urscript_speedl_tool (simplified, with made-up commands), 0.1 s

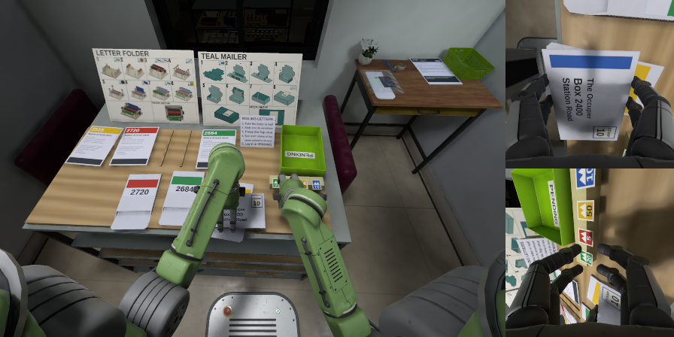R 106 620 354, -1 77 64, 0 64 -77, 22, tips 19 -19 146, 18 19 147, -18 19 146, -18 -19 147. L -80 646 293, -8 100 0, 0 0 100, 115, tips 18 66 148, 18 -65 148, -18 -65 148, -18 66 148. Base. Head 0 55. Camera 714, 0 82 57, 100 0 0

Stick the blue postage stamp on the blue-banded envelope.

right: speedl(in_tool([0.000, 0.000, 0.000, 0.00, 0.00, 0.00]), a=5)
right: rq_move(211)
right: set_thumb([0.000, 0.000, 0.000])
right: set_index([0.000, 0.000, 0.000])
right: set_middle([0.000, 0.000, 0.000])
right: set_ring([0.000, 0.000, 0.000])
left: speedl(in_tool([0.000, 0.000, 0.000, 0.00, 0.00, 0.00]), a=5)
left: rq_move(53)
left: set_thumb([0.000, 0.000, 0.000])
left: set_index([0.000, 0.000, 0.000])
left: set_middle([0.000, 0.000, 0.000])
left: set_ring([0.000, 0.000, 0.000])
set_base([-0.005, -0.195, -0.07])
set_head([0.00, 0.00])
